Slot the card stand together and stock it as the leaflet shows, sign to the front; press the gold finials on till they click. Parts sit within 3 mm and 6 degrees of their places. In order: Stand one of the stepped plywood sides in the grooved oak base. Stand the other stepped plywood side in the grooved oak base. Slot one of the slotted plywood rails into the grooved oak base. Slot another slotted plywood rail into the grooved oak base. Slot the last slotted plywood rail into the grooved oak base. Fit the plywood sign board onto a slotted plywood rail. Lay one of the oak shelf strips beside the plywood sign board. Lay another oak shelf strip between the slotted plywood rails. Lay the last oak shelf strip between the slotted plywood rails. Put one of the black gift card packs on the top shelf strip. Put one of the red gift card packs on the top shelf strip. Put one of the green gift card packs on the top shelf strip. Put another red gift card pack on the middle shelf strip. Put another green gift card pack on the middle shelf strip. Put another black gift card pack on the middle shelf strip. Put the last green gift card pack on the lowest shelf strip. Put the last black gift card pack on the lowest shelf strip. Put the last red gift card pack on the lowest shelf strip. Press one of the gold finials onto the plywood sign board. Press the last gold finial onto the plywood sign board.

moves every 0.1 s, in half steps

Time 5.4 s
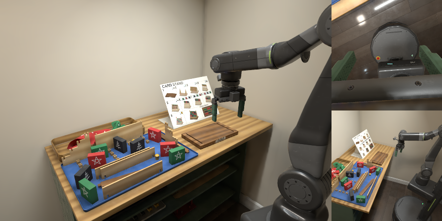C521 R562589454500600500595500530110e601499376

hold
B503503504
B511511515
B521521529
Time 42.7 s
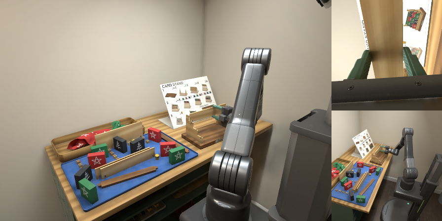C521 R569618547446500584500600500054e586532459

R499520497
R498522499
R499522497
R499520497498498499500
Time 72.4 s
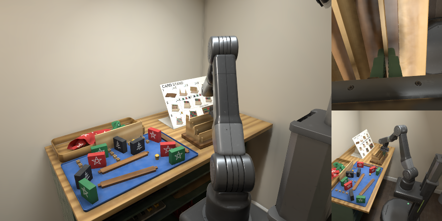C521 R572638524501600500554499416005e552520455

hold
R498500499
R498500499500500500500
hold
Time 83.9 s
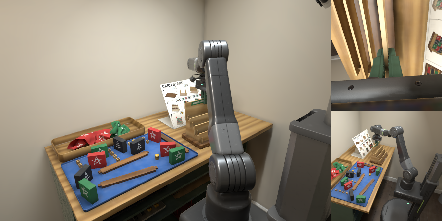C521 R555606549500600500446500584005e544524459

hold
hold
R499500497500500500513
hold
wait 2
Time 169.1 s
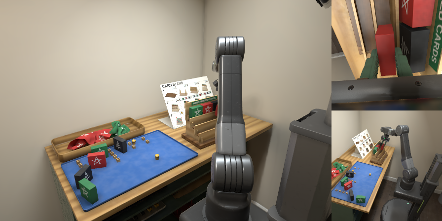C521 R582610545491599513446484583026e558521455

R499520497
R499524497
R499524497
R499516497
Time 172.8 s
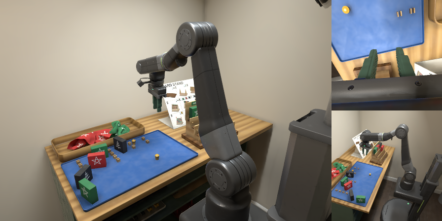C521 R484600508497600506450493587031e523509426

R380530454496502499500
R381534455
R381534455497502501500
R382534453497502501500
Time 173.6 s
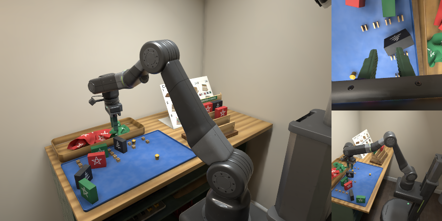C521 R431616488500600501453499588031e493522427

R402548464498502499500
R425544472
R456538483499500502500
R483524493
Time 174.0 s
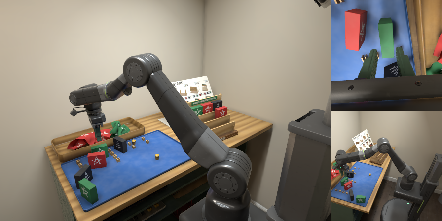C521 R415626482501600500454500589031e481532427

R497508498
R501500498
hold
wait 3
R504498501
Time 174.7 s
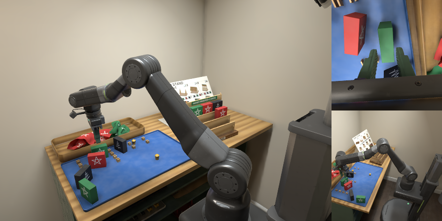C521 R414627482500600500454500589031e480533428

hold
R504498501
hold
hold
R503512499500500500513
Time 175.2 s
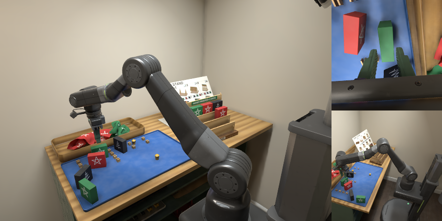C521 R414627482500600500454500589031e480533428

R503528499
R503538499
R503538499
R503534499
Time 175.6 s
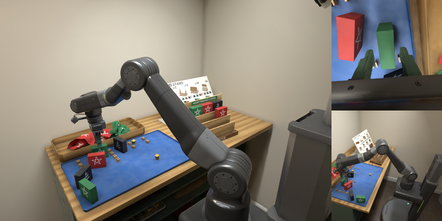C521 R414635482500600500454500589044e478535429

R503526499
R503514499
hold
hold
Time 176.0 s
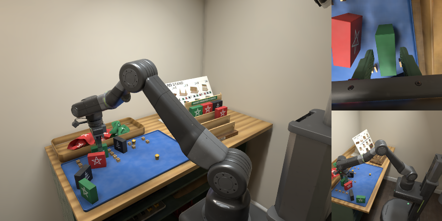C521 R414639482500600500454500589044e477536429

hold
R501498498500500500460
R501498498500500500460
R502498501500500500460
hold
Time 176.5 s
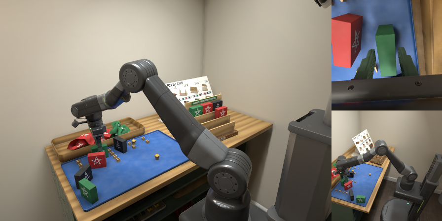C521 R414639482500600500454500589028e477537429

R503498499500500500472
hold
R503486499
R503466499
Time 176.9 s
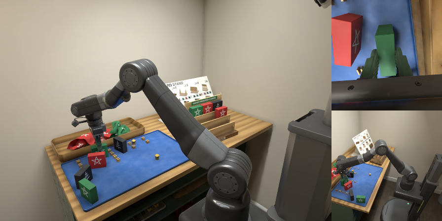C521 R414637482500600500454500589026e477536429

R519438503
R547414509502500501500
R577406518
R603418525502498501500
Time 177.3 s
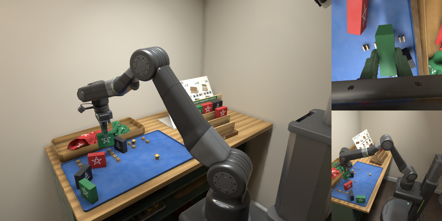C521 R426620485499600501453499588026e487526427

R618434528502498501500
R627444529503498502500
R630452529504498501500
R632458530504498501500
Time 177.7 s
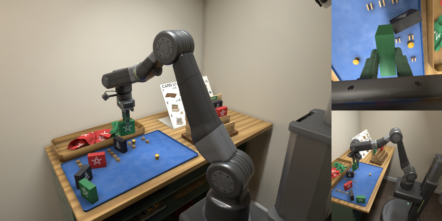C521 R453608491498600504452496588026e507514424

R633462531503498499500
R633466531503498499500
R633468531504496501500
R635470532
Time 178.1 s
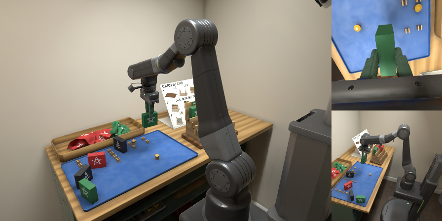C521 R482601498496600506450493586026e523507420

R635472532503498502500
R635474532503498502500
R635476532504498501500
R634480533
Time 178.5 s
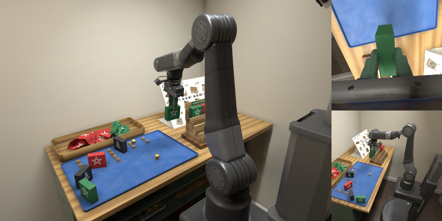C521 R511596505494600508449490585026e535504417

R634482536503498499500
R635484539504498501500
R633490542504498501500
R632496547504498501500
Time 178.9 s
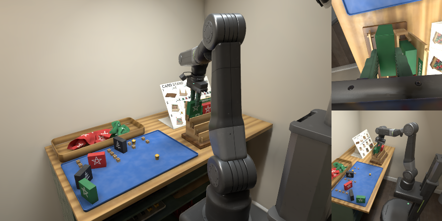C521 R539593514493599510448487584026e543503419

R629506555504498501500
R622520562504498501500
R600540566503498499500
R569560570503498499500
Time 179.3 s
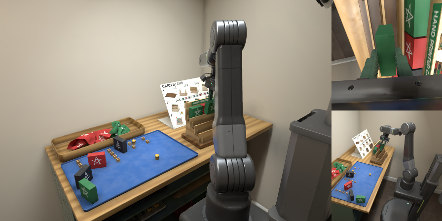C521 R563599527492599512447485583026e549508432

R535562559
R507550540
R496530521
R496512507
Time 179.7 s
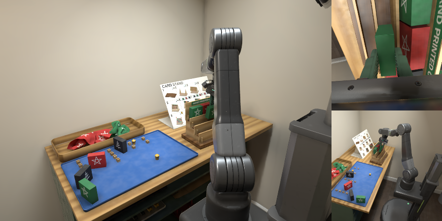C521 R565609535492599513446485583026e551513444

R500502500502500501500
R498498499
hold
hold
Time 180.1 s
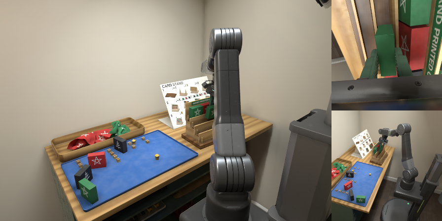C521 R565609535492599513446484583026e551513444

hold
R498498496
R496498495
hold
R499498497
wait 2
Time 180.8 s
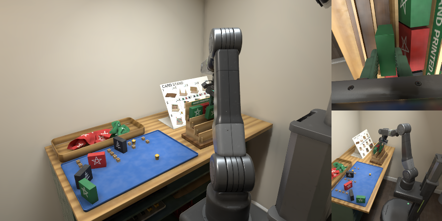C521 R565609535492599513446484583026e551513444

R499504497
R498510496
R498518496
R499524497
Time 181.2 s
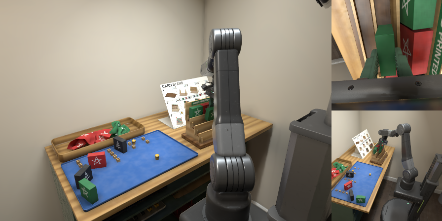C521 R564612534492599513446484583026e551514445

R499526497
R499522497
R499512497
hold
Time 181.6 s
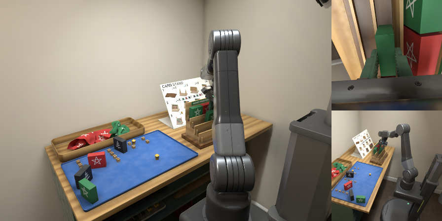C521 R565616534492599513446484583026e551515447

hold
hold
R499500497499500502510
R499500497499500502505
hold
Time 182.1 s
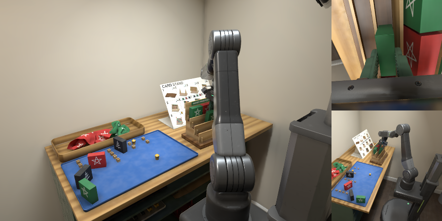C521 R565616535491599513446484583026e551515447

hold
hold
hold
R499494497
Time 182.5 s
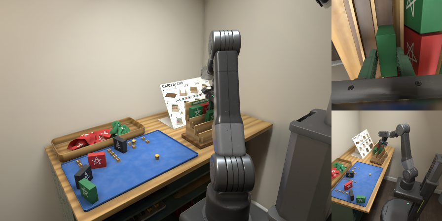C521 R565617534491599513446484583031e551515447

R501482496
R502464494
R498442492
R491424492500504500500
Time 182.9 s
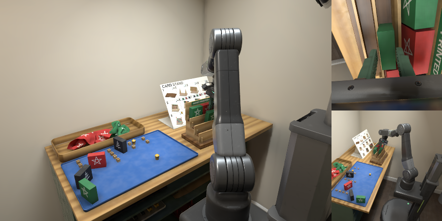C521 R565610534491599513446484583031e551513444

R466410487498510499500
R436406481498518499500
R403424472498526499500
R385454467497532498500
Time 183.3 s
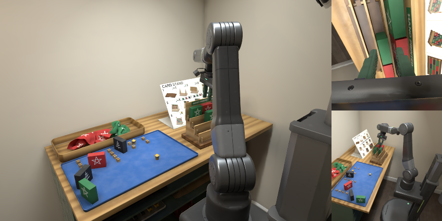C521 R552591530493599513458485589031e546508434

R375484465494536498500
R372502465494536498500
R373514464496536499500
R373520464497536501500
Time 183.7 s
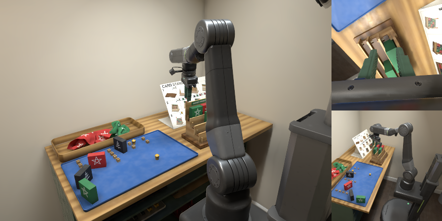C521 R524591523498599511483489598031e537507428

R376528463496536499500
R376534463494534501500
R376536466496534502500
R378538467496534502500
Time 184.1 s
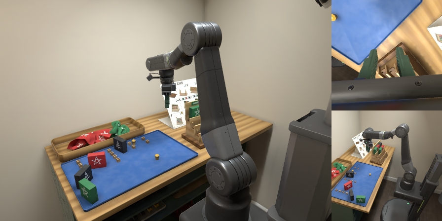C521 R497598516501600508509492599031e526509429

R379540465496534502500
R379544465496536502500
R379544465496536502500
R379546465495534504500
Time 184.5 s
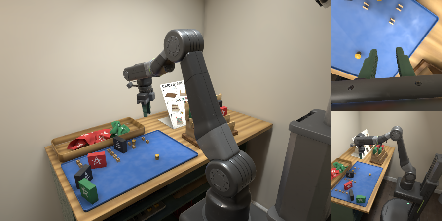C521 R471607508502600504535495594031e513514432

R381548466495532504500
R384552469495532504500
R395556471498530503500
R410558474498526503500
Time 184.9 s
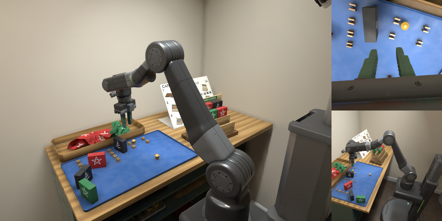C521 R445619502501600501556498583031e498523434

R439550484498518503500
R469538492499510502500
R491518496501504503500
R498506499
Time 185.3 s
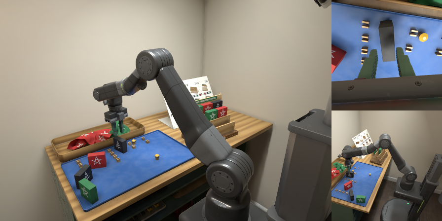C521 R436627499500600500563500577031e491528436

hold
hold
hold
hold
R504498501
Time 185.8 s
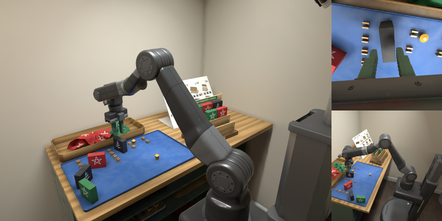C521 R436628499500600500563500577031e491528436

hold
R504498501
hold
hold
